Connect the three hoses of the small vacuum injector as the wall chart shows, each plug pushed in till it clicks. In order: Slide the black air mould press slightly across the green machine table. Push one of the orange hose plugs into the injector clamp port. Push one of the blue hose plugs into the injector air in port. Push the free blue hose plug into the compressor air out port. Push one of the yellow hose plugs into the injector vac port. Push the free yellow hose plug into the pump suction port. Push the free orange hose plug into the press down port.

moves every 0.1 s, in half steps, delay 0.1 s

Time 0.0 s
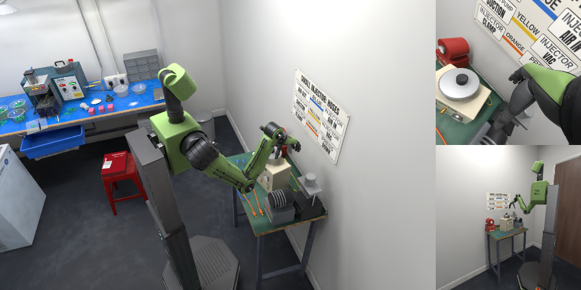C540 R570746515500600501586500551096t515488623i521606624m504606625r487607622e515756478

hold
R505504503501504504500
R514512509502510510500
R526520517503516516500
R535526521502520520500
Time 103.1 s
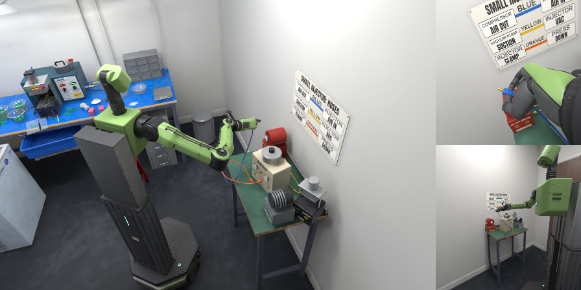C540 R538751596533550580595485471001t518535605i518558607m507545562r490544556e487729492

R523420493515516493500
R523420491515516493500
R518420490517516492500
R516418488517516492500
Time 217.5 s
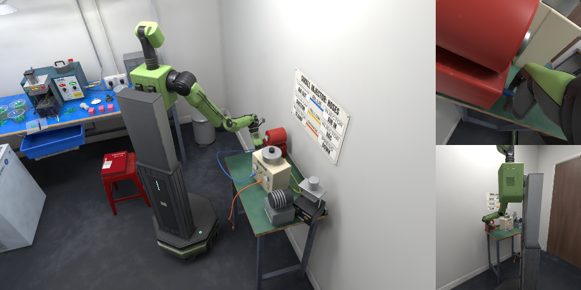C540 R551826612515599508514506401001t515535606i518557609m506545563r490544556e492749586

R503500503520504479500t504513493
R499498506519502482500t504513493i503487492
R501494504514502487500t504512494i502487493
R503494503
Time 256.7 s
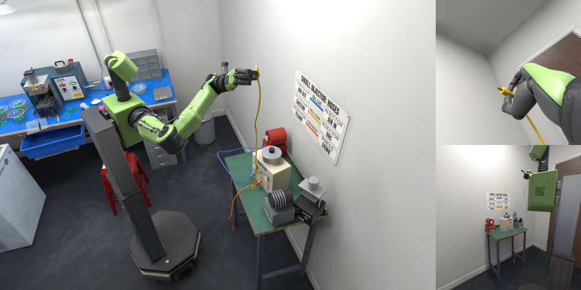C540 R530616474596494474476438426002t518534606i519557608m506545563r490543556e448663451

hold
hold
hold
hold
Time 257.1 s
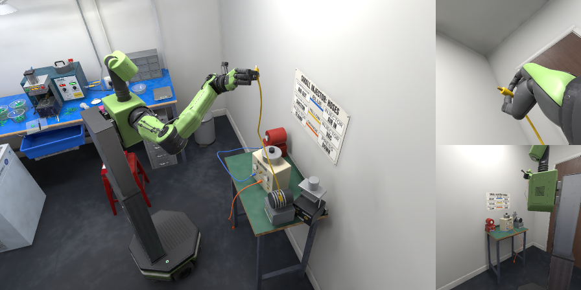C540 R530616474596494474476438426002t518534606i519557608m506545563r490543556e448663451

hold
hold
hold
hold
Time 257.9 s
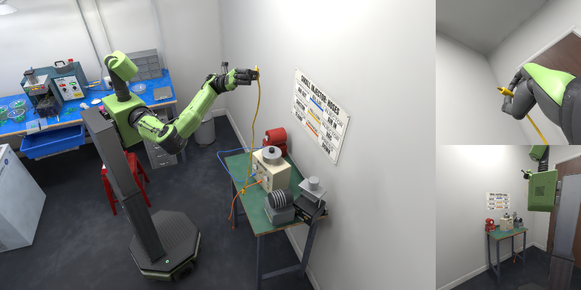C540 R530616474596494474476438426002t518534606i519557608m506545563r490543556e448663451

hold
hold
hold
hold
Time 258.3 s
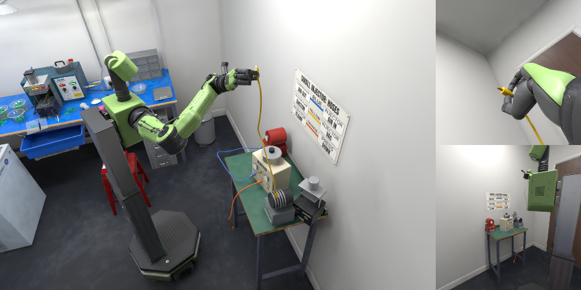C540 R530616474596494474476438426002t518534606i519557608m506545563r490543556e448663451

hold
hold
hold
hold
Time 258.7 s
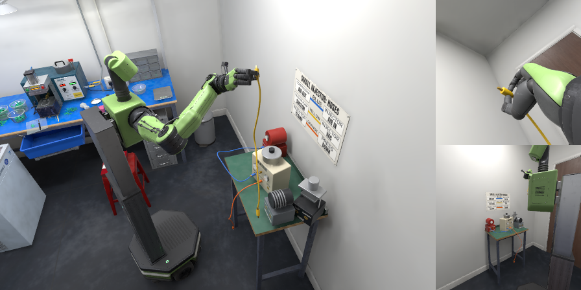C540 R530616474596494474476438426002t518534606i519557608m506545563r490543556e448663451

hold
hold
hold
hold
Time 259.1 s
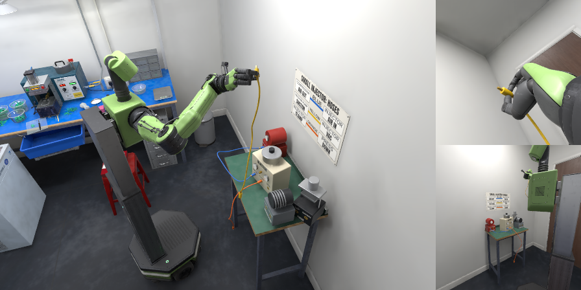C540 R530616474596494474476438426002t518534606i519557608m506545563r490543556e448663451

hold
hold
hold
hold
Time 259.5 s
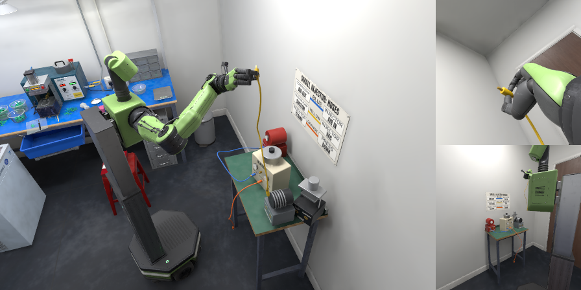C540 R530616474596494474476438426002t518534606i519557608m506545563r490543556e448663451

hold
hold
hold
hold
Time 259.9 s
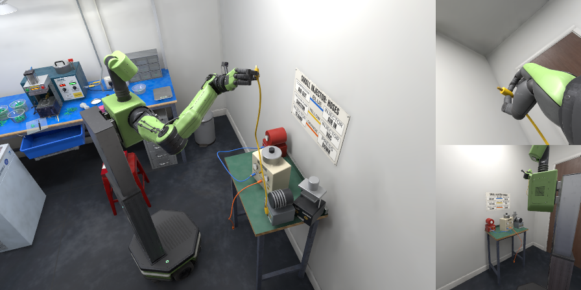C540 R530616474596494474476438426002t518534606i519557608m506545563r490543556e448663451

hold
hold
hold
hold
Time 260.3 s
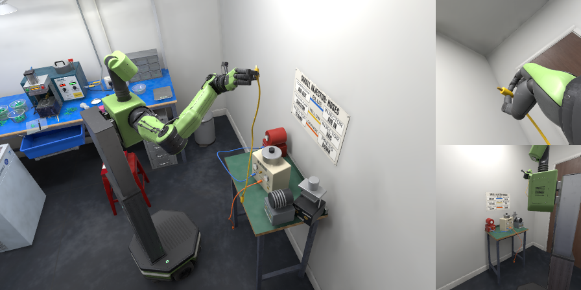C540 R530616474596494474476438426002t518534606i519557608m506545563r490543556e448663451

hold
hold
hold
hold
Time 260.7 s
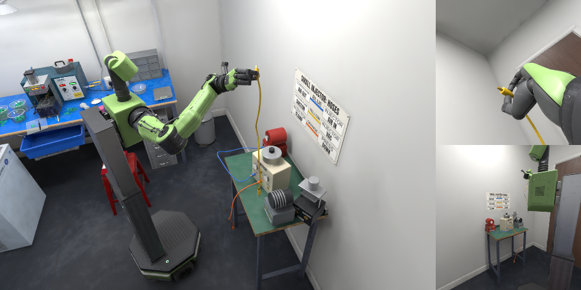C540 R530616474596494474476438426002t518534606i519557608m506545563r490543556e448663451

hold
hold
hold
hold
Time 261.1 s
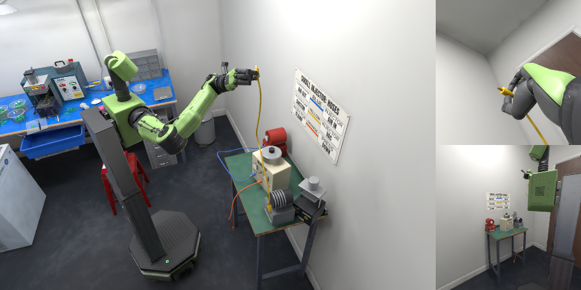C540 R530616474596494474476438426002t518534606i519557608m506545563r490543556e448663451

hold
hold
hold
hold
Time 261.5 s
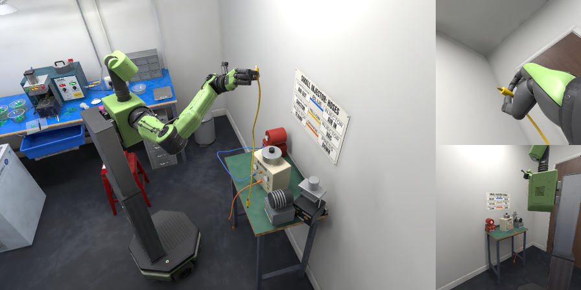C540 R530616474596494474476438426002t518533606i519557608m506545563r490543556e448663451

hold
hold
hold
hold
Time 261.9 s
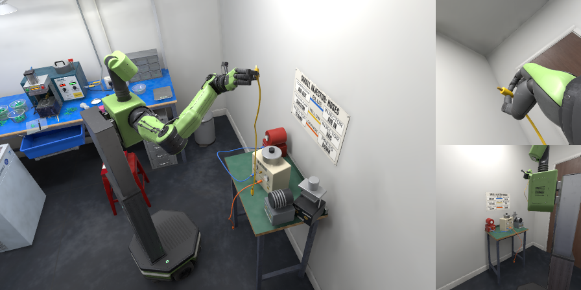C540 R530616474596494474476438426002t518533606i519557608m506545563r490543556e448663451

hold
hold
hold
hold
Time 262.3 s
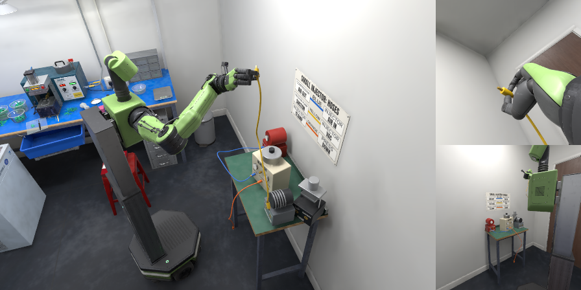C540 R530616474596494474476438426002t518533606i519557608m506545563r490543556e448663451

hold
hold
hold
hold
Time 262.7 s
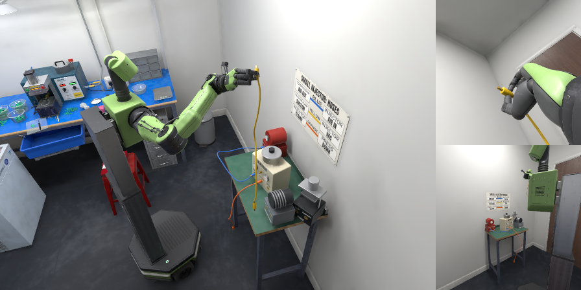C540 R530616474596494474476438426002t518533606i519557608m506545563r490543556e448663451

hold
hold
hold
hold
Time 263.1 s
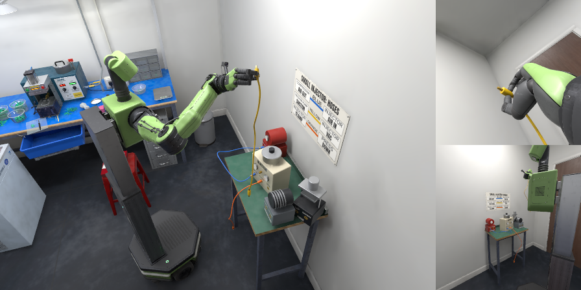C540 R530616474596494474476438426002t518533606i519556608m506545563r490543556e448663451

hold
hold
hold
hold
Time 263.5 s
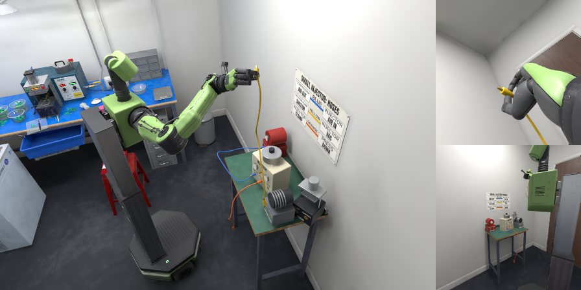C540 R530616474596494474476438426002t518533606i519556608m506545563r490543556e448663451

hold
hold
hold
hold
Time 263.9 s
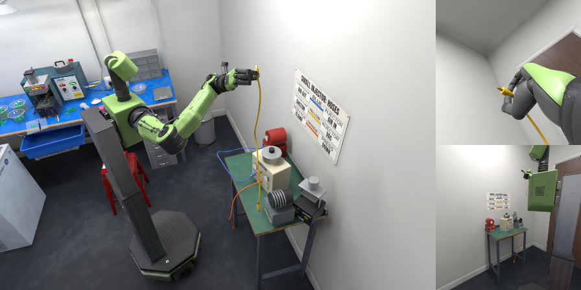C540 R530616474596494474476438426002t518533606i519556608m506545563r490543556e448663451

hold
hold
hold
hold
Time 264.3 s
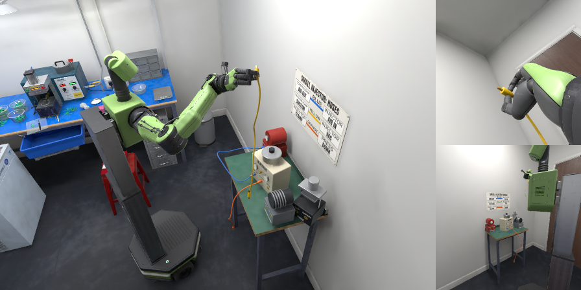C540 R530616474596494474476438426002t518533607i519556608m506545563r490543556e448663451

hold
hold
hold
hold
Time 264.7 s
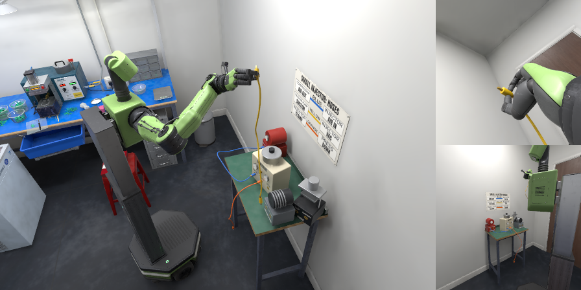C540 R530616474596494474476438426002t518533607i519556608m506545563r490543556e448663451

hold
hold
hold
hold
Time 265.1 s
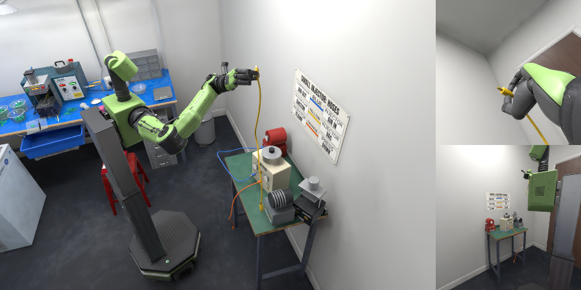C540 R530616474596494474476438426002t518533607i519556608m506545563r490543556e448663451

hold
hold
hold
hold
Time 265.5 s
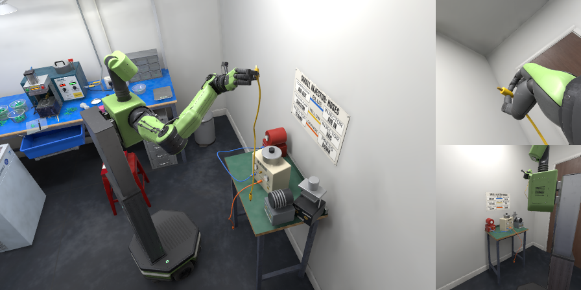C540 R530616474596494474476438426002t518533607i519556608m506545563r490543556e448663451

hold
hold
hold
hold
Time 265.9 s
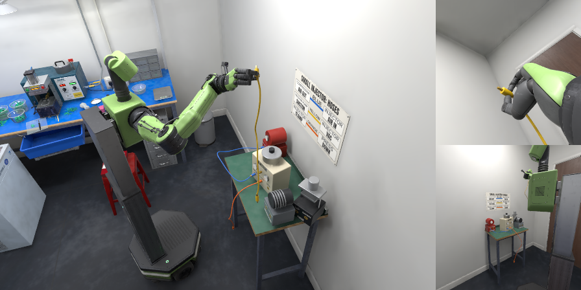C540 R530616474596494474476438426002t518533607i519556608m506545563r490543556e448663451

hold
hold
hold
hold
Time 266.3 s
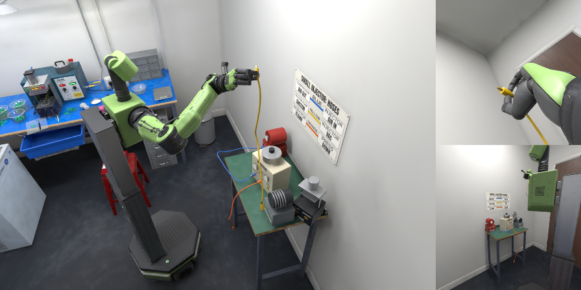C540 R530616474596494474476438426002t518533607i519556608m506545563r490543556e448663451

hold
hold
hold
hold
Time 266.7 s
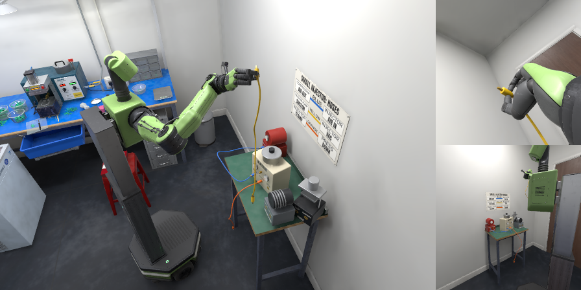C540 R530616474596494474476438426002t518533607i519556608m506545563r490543556e448663451

hold
hold
hold
hold
